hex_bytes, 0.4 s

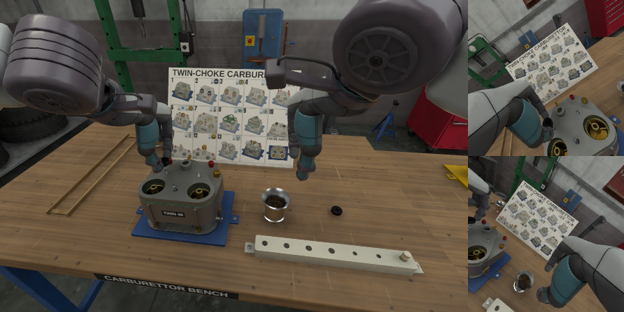R 116 240 319, 0 100 0, 2 0 100, 23, tips 21 28 153, 22 89 155, 8 54 93. L -161 279 381, 0 100 5, -17 5 -98, 9, tips 21 -37 153, 23 -78 155, 9 -56 79. Camera 1284, -1 59 81, 100 1 0

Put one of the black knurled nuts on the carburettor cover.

7FC800800800800801CD3800800800800800800800800800815818863800800801FFF800800800800800800800800800
